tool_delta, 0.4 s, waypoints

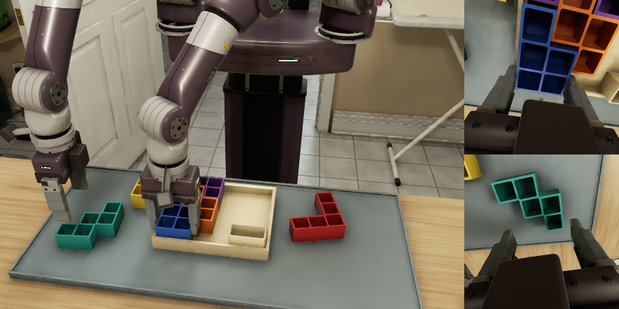R -301 542 639, 0 100 1, -8 1 -100, 78. L -111 589 623, -1 100 0, 99 1 -15, 66. Base. Camera 650, 0 57 82, 100 1 0

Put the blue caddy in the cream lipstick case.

R501500500500500501500 L500500504499500499490 B501500500
